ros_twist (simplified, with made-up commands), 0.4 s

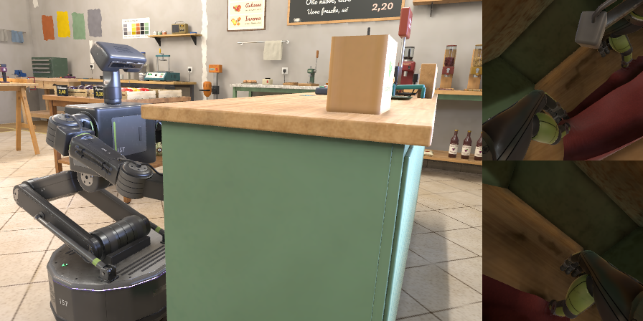R 679 10 425, 26 2 -97, 97 0 26, 61, tips 14 9 124, 21 84 126, 4 84 126, -12 85 121, -27 87 109. L 571 211 451, 16 1 -99, -99 -1 -16, 0, tips 16 -39 124, 22 -53 126, 4 -53 125, -13 -47 122, -27 -49 110. Camera 1068 -929 948, -46 86 -23, 88 48 2

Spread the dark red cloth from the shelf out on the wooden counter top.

right_twist: {linear: {x: 0.002, y: 0.001, z: 0.000}, angular: {x: 0.00, y: 0.00, z: 0.00}}
right_gripper: {position: 0.059}
right_thumb: {thumb_x: 0.002, thumb_y: 0.003, thumb_z: 0.002}
right_index: {index_x: 0.000, index_y: 0.000, index_z: 0.000}
right_middle: {middle_x: 0.000, middle_y: 0.000, middle_z: 0.000}
right_ring: {ring_x: 0.000, ring_y: 0.000, ring_z: 0.000}
right_little: {little_x: 0.000, little_y: 0.000, little_z: 0.000}
left_twist: {linear: {x: -0.011, y: 0.000, z: -0.001}, angular: {x: 0.00, y: 0.00, z: 0.00}}
left_gripper: {position: 0.000}
left_thumb: {thumb_x: 0.000, thumb_y: 0.000, thumb_z: 0.000}
left_index: {index_x: 0.000, index_y: 0.000, index_z: 0.000}
left_middle: {middle_x: 0.000, middle_y: 0.000, middle_z: 0.000}
left_ring: {ring_x: 0.000, ring_y: 0.000, ring_z: 0.000}
left_little: {little_x: 0.000, little_y: 0.000, little_z: 0.000}
